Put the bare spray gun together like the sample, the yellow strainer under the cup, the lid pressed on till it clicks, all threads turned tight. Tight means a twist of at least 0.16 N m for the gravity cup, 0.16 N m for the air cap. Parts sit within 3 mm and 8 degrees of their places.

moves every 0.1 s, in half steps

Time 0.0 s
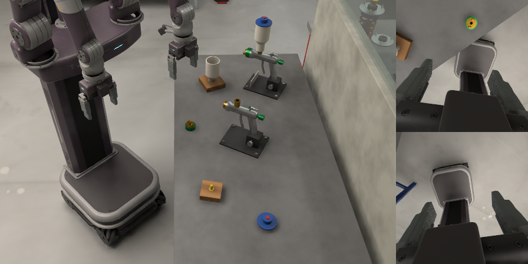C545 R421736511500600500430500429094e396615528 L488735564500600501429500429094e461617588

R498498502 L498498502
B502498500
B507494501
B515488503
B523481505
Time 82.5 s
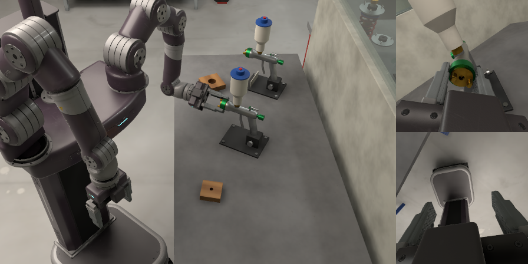C545 R444736411500600500437500422094e418615425 L526757542589500454465566433040e477687573

L496496498595502449500
L496496498595500449500
L496496498595500447500
L496496498595502447500
L496496498595502449500
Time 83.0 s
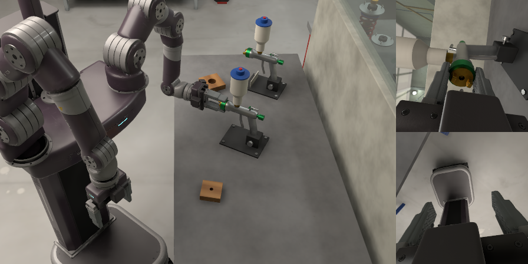C545 R444736411500600500437500422094e418615425 L526757542588500453507599514040e475687570

L496498498595500449500
L496498498587500452500
L496498498555500469500
L496498498521500488500
hold
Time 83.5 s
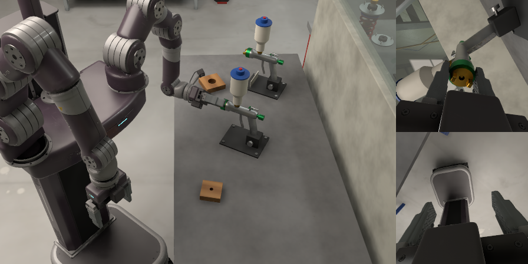C545 R444736411500600500437500422094e418615425 L526757542589500454532574560040e473687567

hold
L496498498498500502512
hold
hold
L498500500500500500500
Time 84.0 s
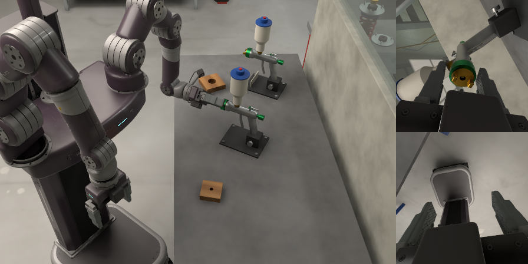C545 R444736410500600500437500422094e418615425 L526756541589500454531574559052e473687567

L498500500494500503500
L498498498462500521500
L498498498428500540500
L498498498411500548500
L498498500407500550500
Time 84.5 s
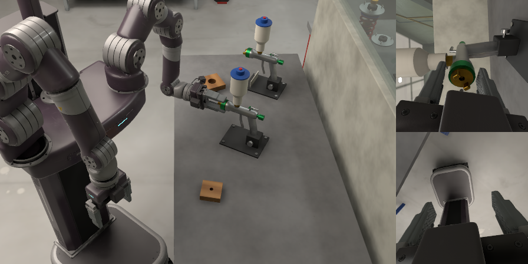C545 R444736411500600500437500422094e418615425 L526757541588500453506599512052e474687569

L500498500407500550500
L498498498407500550500
L498498498409500550500
L498498498407500552500
L498498498407500552500
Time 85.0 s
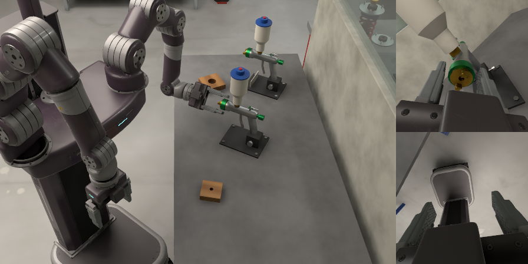C545 R444736411500600500437500422094e418615425 L526757541588500453465566433052e476687572

L498498498407500550500
L498498500409500550500
L498498500409500550500
L500498500407500550500
L500498498407500550500
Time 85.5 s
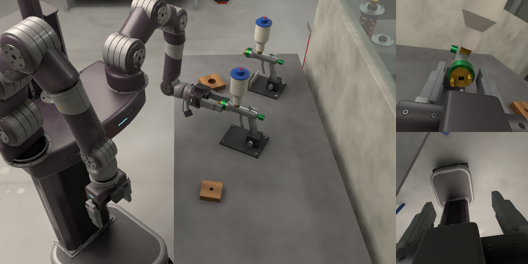C545 R444736411500600500437500422094e418615425 L526757541588500453455474415052e478688576

L498498498407500550500
L498498498407500550500
L498498500409500550500
L498498498409500550500
L498498498407500550500
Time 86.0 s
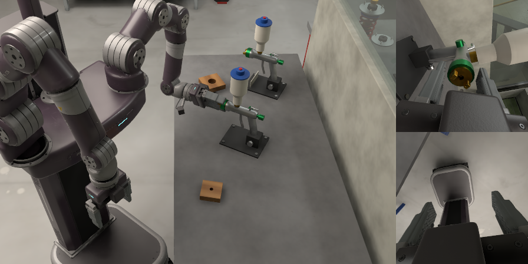C545 R444736411500600500437500422094e418615425 L526757541588500453485406471052e479688578

L498498500407500550500
L498498500407500550500
L498498500407500550500
L500498498407500552500
L500498498407500550500
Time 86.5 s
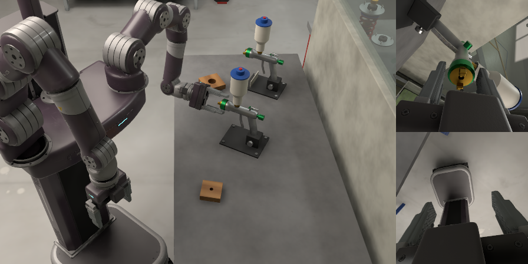C545 R444736411500600500437500422094e418615425 L526756541588500453528420553052e480688580

L498498498407500550500
L498498498411500548500
L500498498432500538500
L500498498458500524500
L500498498479500512500
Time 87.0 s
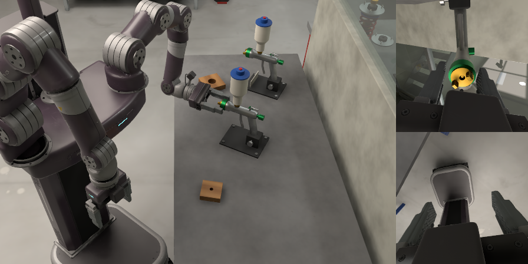C545 R444736411500600500437500422094e418615425 L526757541588500453546478586052e481688581

hold
L498498500
L498498500500500498484
hold
hold
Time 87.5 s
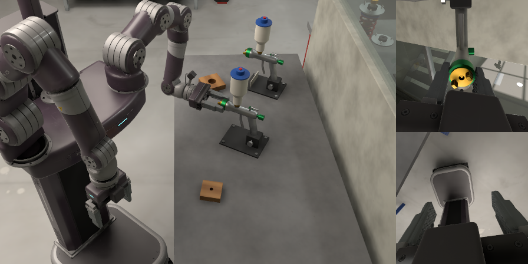C545 R444736411500600500437500422094e418615425 L526757541588500453546479586040e482689581

hold
L498498498506500497500
L498498498540500480495
L498498498576500459500
L498498498593500450500
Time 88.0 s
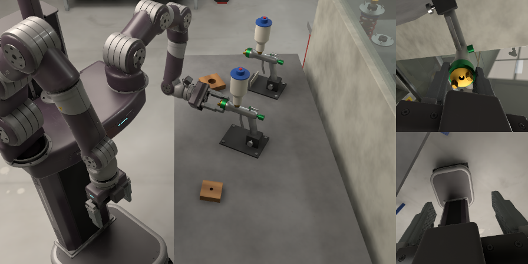C545 R444736411500600500437500422094e418615425 L526757541588500453538441571040e481688581

L498498498595500449500
L498498498595500449500
L498498500595500447500
L498498500595502449500
L498498500597500449500
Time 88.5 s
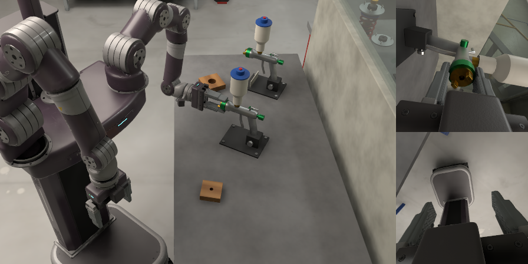C545 R444736410500600500437500422094e418615425 L526757541588500453497400494040e480688579

L498496500595500447500
L498496500595500449500
L498496500595500447500
L498496500595500449500
L498496500595500449500
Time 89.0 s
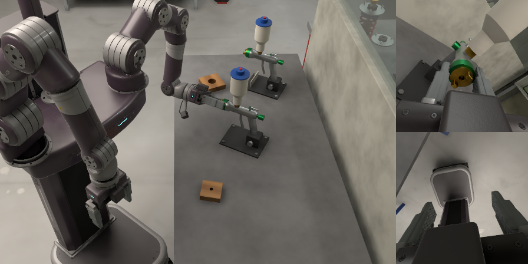C545 R444736411500600500437500422094e418615425 L526757541588500453459452422040e479688576

L498494500595500447500
L496494498595500447500
L496494498595500447500
L496494498595500447500
L496494498595502447500e498498496
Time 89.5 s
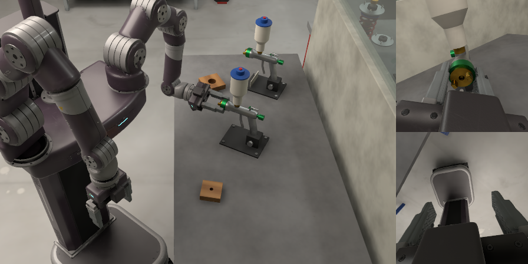C545 R444736411500600500437500422094e418615425 L527757541589500454459549423040e477687573

L496494498595502449500
L496496498593500448500
L496496498595500447500
L496496498595502447500
L496496498595502447500
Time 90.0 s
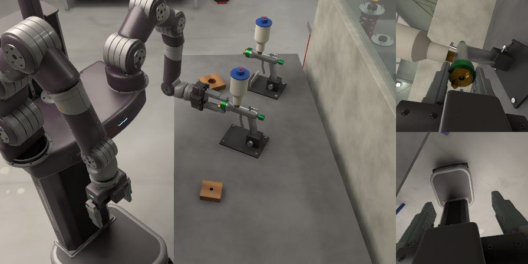C545 R444736411500600500437500422094e418615425 L527757541588500453498600496040e476687571

L494496497593500448500
L494496497595500449500
L494498497589502452500
L494498497555500469500
L494498497521500488500
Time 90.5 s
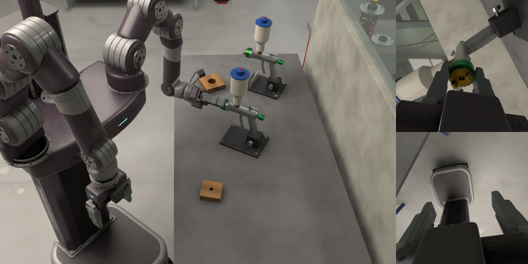C545 R444736410500600500437500422094e418615425 L527757541589500454531574559040e474687567

hold
hold
L494498497498502502512
hold
L498498500500500500500
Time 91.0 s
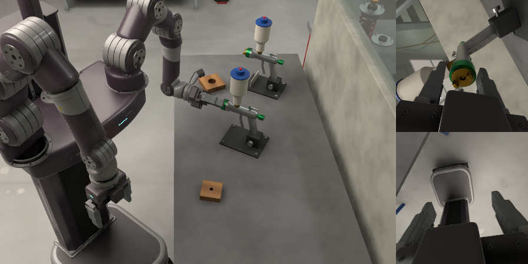C545 R444736410500600500437500422094e418615425 L526756541588500453532574559052e474687568

hold
L500500500494500503500
L498498498462500523500
L498498498428500540500
L498498498411500548500
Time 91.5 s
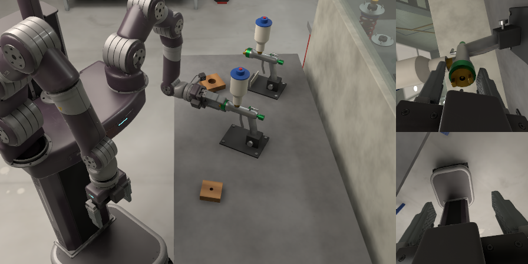C545 R444736410500600500437500422094e418615425 L526757541588500453515595529052e475687569

L498498498407500550500
L498498498407500552500
L498498500407500550500
L498498500407500552500
L498498498409500550500
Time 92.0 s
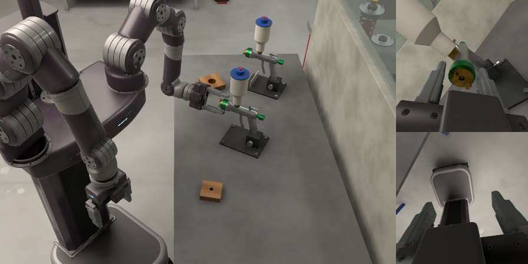C545 R444736411500600500437500422094e418615425 L526757541588500453475585453052e476687572

L498498498409500550500
L498498498407500552500
L498498500407500552500
L498498500409500550500
L498498498407500550500
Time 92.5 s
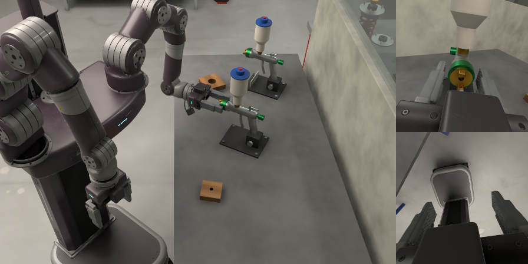C545 R444736411500600500437500422094e418615425 L526757541588500453453494412052e478687575

L498498498407500550500
L500498498407500550500
L500498500407500550500
L498498500409500550500
L498498500409500552500
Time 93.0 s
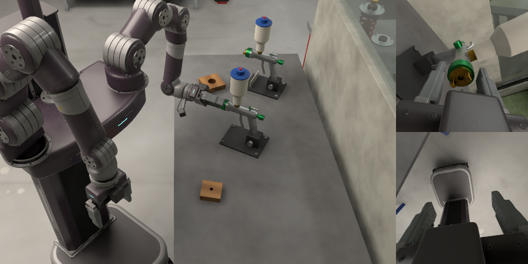C545 R444736411500600500437500422094e418615425 L526756541588500453476414455052e480688578

L498498498407500552500
L498500498407500550500
L498498498407500550500
L498498498409500550500
L498498500409500550500
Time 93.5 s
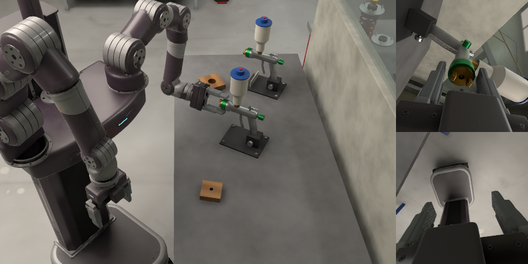C545 R444736411500600500437500422094e418615425 L526757541588500453521410538052e481688580

L500498500407498550500
L500498498407498550500
L498498498411500548500
L498498498432500536500
L500498498458500522500
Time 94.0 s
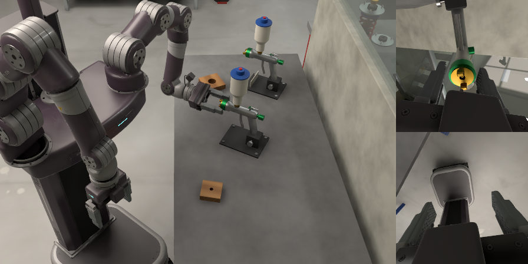C545 R444736411500600500437500422094e418615425 L526757541588500453545472585052e482689581

L500498498479500512500
hold
hold
L498498500500500498479
hold
